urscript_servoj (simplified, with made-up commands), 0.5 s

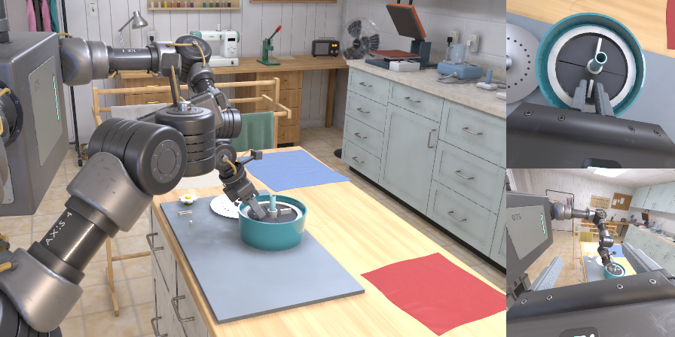R joints 36 64 -4 128 -42 45 -110, 378 -222 500, -4 100 -7, 93 6 36, 110. L joints 91 26 -123 103 -55 -38 -4, 591 232 93, 52 10 -85, 21 -98 1, 17. Torso joints 860. Base. Camera 372 -1037 713, 15 92 -36, 99 -15 2
right: servoj([0.6298, 1.1191, -0.0750, 2.2422, -0.7348, 0.7936, -1.9272])
right: rq_move(0)
left: servoj([1.5845, 0.4539, -2.1493, 1.7967, -0.9556, -0.6694, -0.0702])
left: rq_move(216)
set_torso([0.860])
set_base([0.000, 0.000, 0.0000])

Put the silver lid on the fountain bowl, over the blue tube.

right: servoj([0.6354, 1.1165, -0.0784, 2.2443, -0.7365, 0.7895, -1.9246])
left: servoj([1.6702, 0.5386, -2.1388, 1.9619, -1.0664, -0.7095, 0.0375])
left: rq_move(123)
